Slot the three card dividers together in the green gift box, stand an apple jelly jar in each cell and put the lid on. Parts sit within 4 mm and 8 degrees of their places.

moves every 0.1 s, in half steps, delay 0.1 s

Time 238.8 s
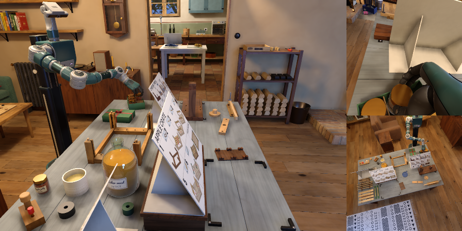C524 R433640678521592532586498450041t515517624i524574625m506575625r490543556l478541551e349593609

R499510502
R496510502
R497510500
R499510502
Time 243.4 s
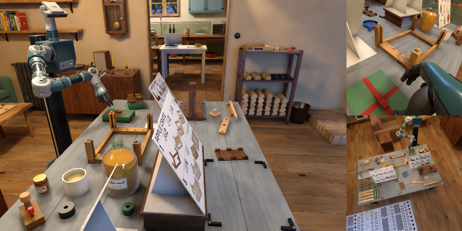C524 R394632608538592510528499404060t515509625i524584625m506584625r490540566l478539560e313592568

R437498406499530502500e427482465
R436498407500528500500e424478468
R436498407500528500500e422476471
R435498409500528500500e423472474
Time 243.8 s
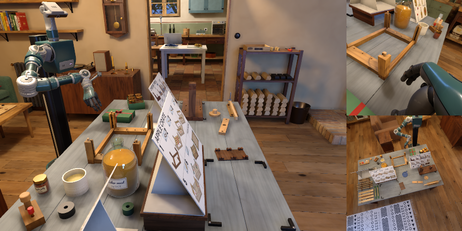C524 R382632587540592503507500400060t515509625i524584625m506584625r490540566l478539560e298588561

R433498408499528502500e425466478
R433498408499526502500
R432498410500526500500
R431498411500528500500
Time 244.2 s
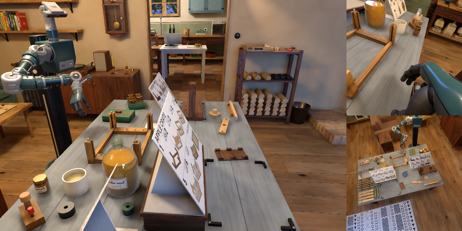C524 R368632567539592495488500401060t515509625i524584625m506584625r490540566l478539560e282582556

R431498411498534499500
R431498411498536499500
R431498411500538500500
R431496411499538502500
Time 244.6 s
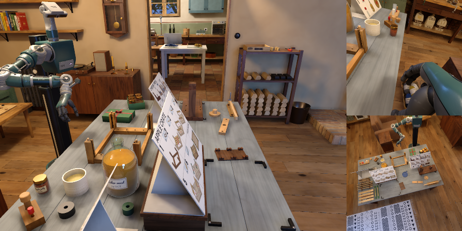C524 R355632548537592486465500406060t515509625i524584625m506584625r490540566l478539560e269576555

R430498413499538502500
R430498413498536499500
R430496413498536499500
R427496413500536500500
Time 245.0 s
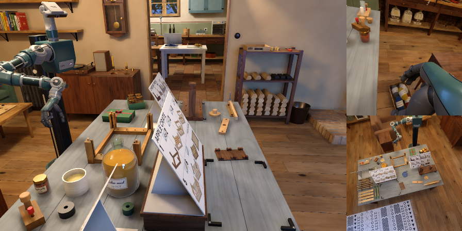C524 R341632529533592477442500418060t515509625i524584625m506584625r490540566l478539560e260570555

R427496413500536500500
R427496413499536502500
R426498415499534502500
R427498416498534499500
